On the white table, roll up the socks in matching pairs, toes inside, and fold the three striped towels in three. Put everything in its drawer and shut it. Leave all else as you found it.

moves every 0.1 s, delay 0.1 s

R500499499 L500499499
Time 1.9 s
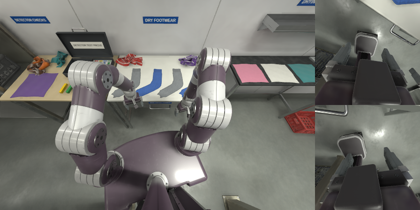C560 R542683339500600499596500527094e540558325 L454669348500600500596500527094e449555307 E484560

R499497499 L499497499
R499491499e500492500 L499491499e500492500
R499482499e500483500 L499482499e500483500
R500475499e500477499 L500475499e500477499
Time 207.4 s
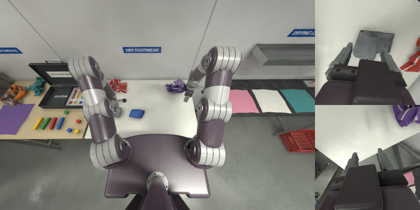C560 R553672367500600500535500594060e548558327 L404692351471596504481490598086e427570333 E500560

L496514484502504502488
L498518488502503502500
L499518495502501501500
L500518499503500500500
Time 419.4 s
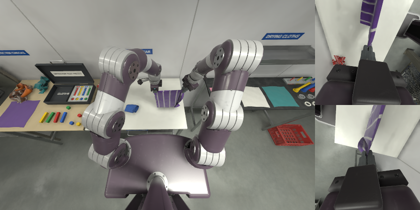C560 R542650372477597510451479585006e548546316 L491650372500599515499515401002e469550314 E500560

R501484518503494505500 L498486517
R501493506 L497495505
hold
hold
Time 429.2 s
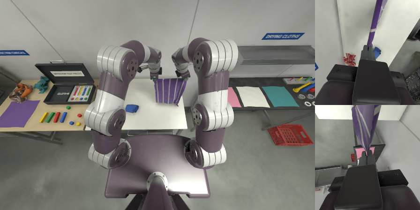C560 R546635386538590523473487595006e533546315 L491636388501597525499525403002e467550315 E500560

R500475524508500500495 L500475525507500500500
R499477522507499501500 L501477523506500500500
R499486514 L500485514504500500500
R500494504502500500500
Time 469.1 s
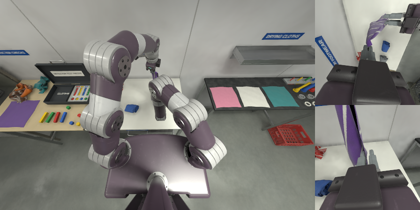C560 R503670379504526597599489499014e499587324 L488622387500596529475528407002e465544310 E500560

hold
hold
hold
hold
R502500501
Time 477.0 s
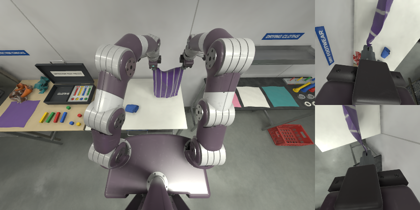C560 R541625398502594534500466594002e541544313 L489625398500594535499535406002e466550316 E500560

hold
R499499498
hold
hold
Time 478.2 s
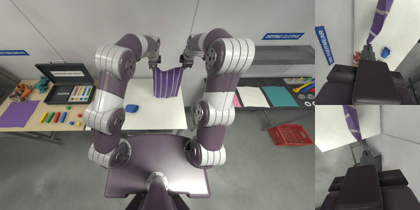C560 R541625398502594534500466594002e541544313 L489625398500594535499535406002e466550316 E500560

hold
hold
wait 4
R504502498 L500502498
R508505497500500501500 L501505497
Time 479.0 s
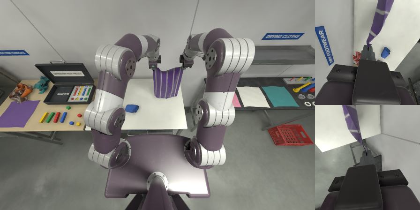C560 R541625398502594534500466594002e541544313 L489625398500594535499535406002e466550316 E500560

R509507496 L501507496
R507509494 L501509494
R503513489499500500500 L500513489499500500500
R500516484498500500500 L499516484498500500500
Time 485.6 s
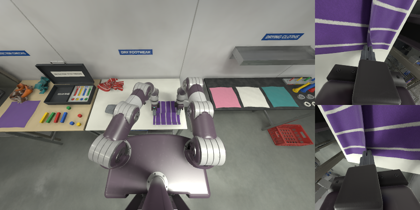C560 R544722356499591458500542591002e543609346 L488722356499591458499458409002e475615341 E500560

hold
R500499500
R500499500
hold
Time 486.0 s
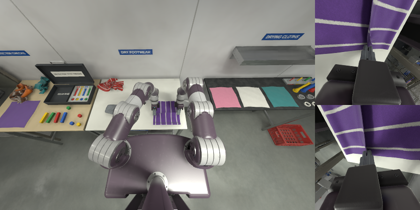C560 R544722356499591458500542591002e543609345 L488722356500591458499458409002e475615340 E500560

hold
hold
R499500500500500499513 L499500499500500500513
R499500500500500499528 L499501500500500500528
R499500501 L499501501
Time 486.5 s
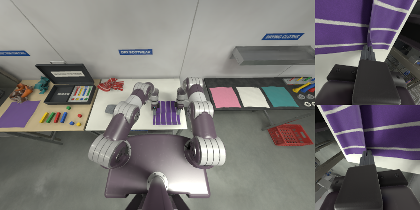C560 R544722356500591458501542591016e543610345 L488722356499591458499458409023e474616340 E500560

R500498502500500500504 L500498503501500500503
R500491506504500500500 L500491506505500500500e501486504
R500484510509500500503 L500485510509500500504e502472505
R499478514512500500500 L499479514511500500500
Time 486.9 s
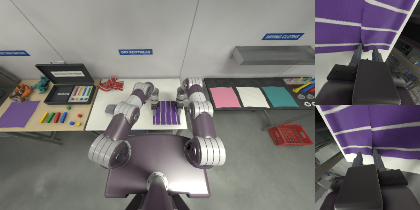C560 R544720358500592462501538592037e543604345 L488720358500593462499462407038e475609341 E500560

R499476518513500500500 L499477517512500500500
R499482521513500500500 L500482520513500500500
R499488524513500500500 L501487523514500500500
R498492526514500500500 L501492527514500500500
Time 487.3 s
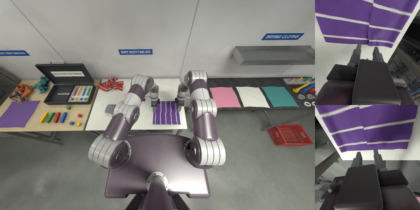C560 R544712367500598480501520598037e543595344 L488712367500598480500480402037e475599341 E500560

R497494527513500500500 L502495528513500500500
R498496517509500500500 L501497517509500500500
R499498506
hold
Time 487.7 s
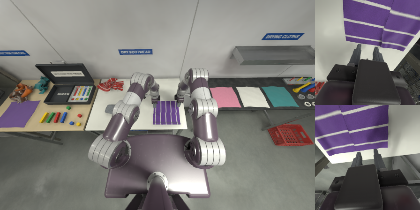C560 R543711376500600495501505600037e543593343 L489711376500600495500495400037e475597340 E500560

hold
hold
hold
R499499498
hold
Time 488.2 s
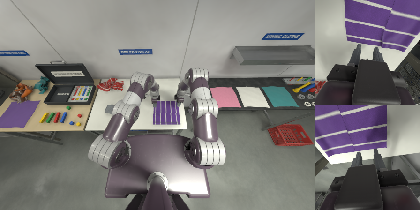C560 R543711376500600495501505600037e543593343 L489711376500600495500495400037e475597340 E500560

hold
hold
B504500500
B514500500
R500500500 B527500501
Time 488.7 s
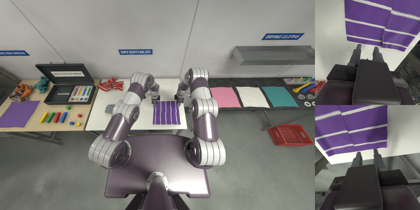C560 R543710376500600495501505600037e543593346 L489710376500600495500495400037e476597343 E500560

B535500501
B534500501
B524500501
hold
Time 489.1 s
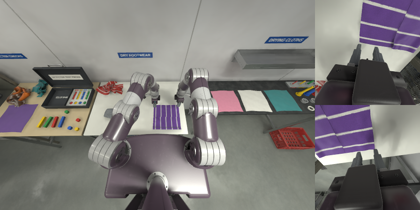C560 R543711375500600494501506600037e543593342 L489711375500600494500494400037e475597339 E500560

hold
hold
hold
hold
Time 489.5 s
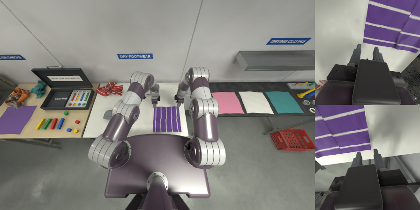C559 R543710376500600496501504600037e543592345 L489710376500600496500496400037e476596342 E500560

hold
hold
hold
hold
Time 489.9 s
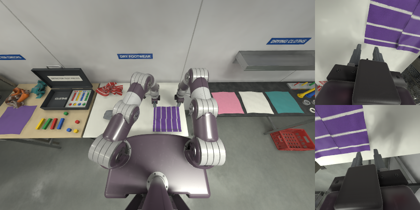C560 R543711375500600495501505600037e543593342 L489711375500600495500495400037e475597339 E500560

hold
R501511498 L501511499
R502522498 L502523500
R503525497 L502526499
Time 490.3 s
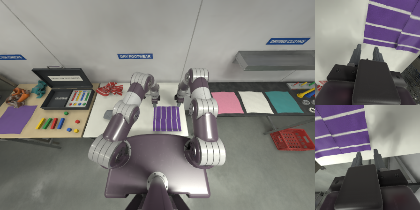C560 R544714375500600495501505600037e543597345 L490714376500600495500495400037e476601341 E500560

R502521497 L501521498500501500500
R501517497 L500516497
R500513498 L500513498
R499511498 L499510499
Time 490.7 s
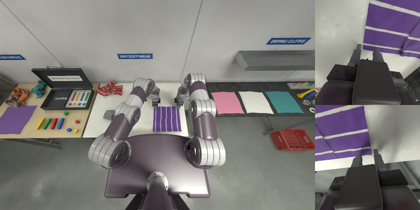C560 R545723374500600494501506600037e543604345 L490723375499600494499494400037e476609341 E500560

R499509499 L499507499
L499504499
hold
R500501500
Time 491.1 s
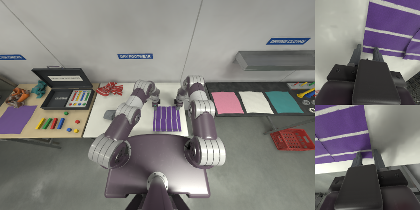C560 R545726375500600495501505600037e544606345 L490725376500600495499495400037e477611341 E500560

hold
R500501499500500500492 L500501498499500500491
R500500498499500500500 L500501497
R500500496499500500490 L500501495499500500484
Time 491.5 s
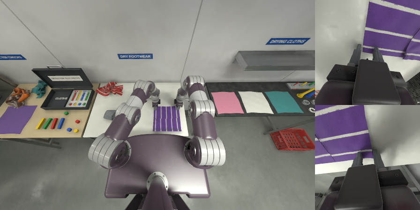C560 R545726375500600495501505600028e544606345 L490725376500600495499495400028e477611341 E500560

R500500495499500500490 L500501494499500500500
R500500494499500500495 L499501493498500500491
R500500494498500500500 L499501492498500500490
R500500494498500500492 L499500494498500500496
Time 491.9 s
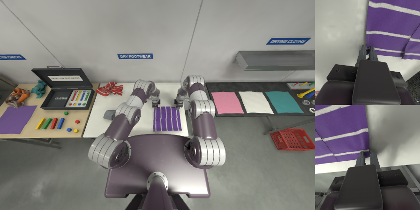C560 R545726373500600493501507600013e544606345 L490725374500600494499494400011e477610341 E500560

R499500496 L499500495
R499500496 L499500496499500500495
L499500496
R500500496499500500500 L500500496499500500500
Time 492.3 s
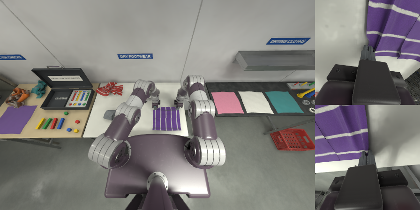C560 R544726372500600492501508600007e543606345 L490725373500600492499492400002e476610341 E500560

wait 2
L499500498
hold
R499498498 L499498498
R499487496502500500500 L499489495502500500500
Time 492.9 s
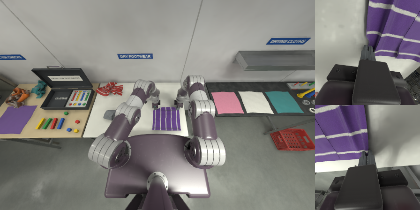C560 R544726371500600491501509600007e543606345 L490725372500600491499491400002e477610341 E500560

R498476494503500500500 L499478492503500500500
R498472491503500500500 L499473489503500500500
R498474489503500500500 L499475487503500500500
R498476487504500500500 L499477486504500500500
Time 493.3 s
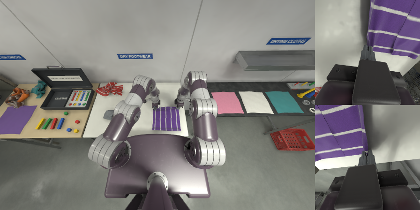C560 R544717368500600495501505600007e543594343 L490717369500600495499495400002e478597339 E500560

R499478486504500500500 L499478484503500500500
R500480483503500500500 L499480482503500500500
R500482481503500500500 L500482480504500500500
R499486479503500500500 L500486478504500500500
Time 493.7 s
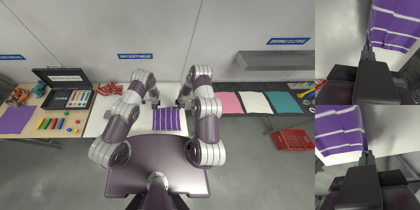C560 R544708362500600501501499600007e543583340 L490708362501600501499501400002e479585336 E500560

R499490479504500500500 L499490479504500501500
R500494479504500500500 L498494480504500501500
R500497480504500500500 L499497481504500500500
R499498480504500500500 L500498479504500500500
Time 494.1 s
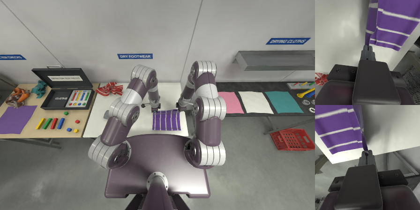C560 R544704354500600507501493600007e543578337 L489704354500600507499507400002e481580332 E500560

R499498480504500500500 L500498477504500500500
R500498478504500500500 L498499475504500500500
R500499478504500500500 L497500475504500500500
R499501479504500500500 L497502475504500501500
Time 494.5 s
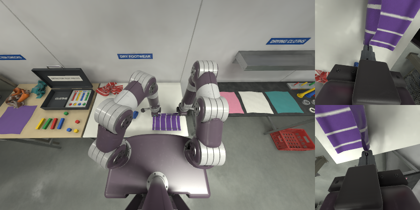C560 R544704346500599513501487599006e543577336 L490704346501599514499514401002e479581318 E500560

R499504480503500499500 L497504477503500501500
R500507481503500499500 L497508478503500500500
R500510482503500500500 L498511479503500500500
R500512482503500500500 L498513480503500500500
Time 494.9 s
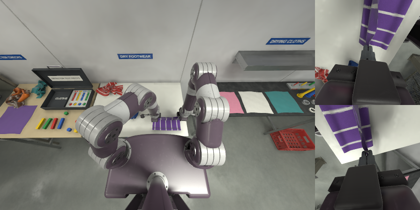C560 R543706338501598519501481598006e543582337 L489706337500598519499519402002e476586305 E500560

R500513483503500500500 L499513482503500499500e499513485
R500513484503500500500 L499512484503500499500
R499512486503500500500 L500512485502500500500
R499512488503500500500 L500512487503500500500
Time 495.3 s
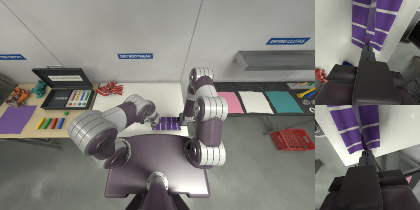C560 R543712332500597523501477597006e544590338 L489712330500597523499523403002e476590299 E500560

R500512489503500500500 L500513487
R500509491 L501509490502500499500
hold
R499500498 L499500498
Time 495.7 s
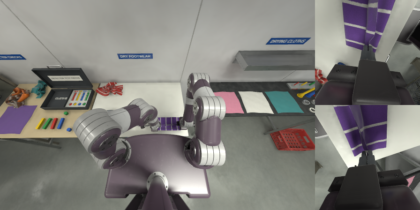C560 R543716328500597525501475597006e544596339 L489716326500597526499526403002e478593298 E500560

hold
hold
hold
R500504496504500500500 L498504496
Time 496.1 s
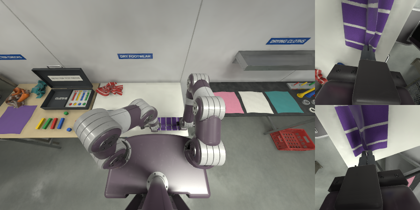C560 R543716328500597525501475597006e544596339 L490716326500597526499526403002e478593299 E500560

R499507493507500500500 L497508492
R499507492509500500500e499522495 L497507491e502505500
R499504492508500500516 L498504493500500500518e506503503
R499501491506500500500 L498502494e506501503
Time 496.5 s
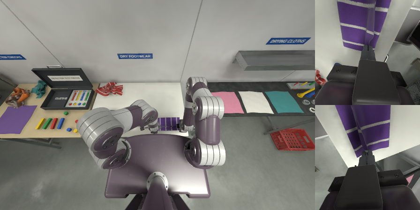C560 R543719326500594535501465594006e543604337 L488719323500597526499526403002e480595299 E500560

R500499492504500500534 L499500494500500500530
R500499492503500500500
R500498493 L500497497
R500491494497500500500 L498491498495500500500
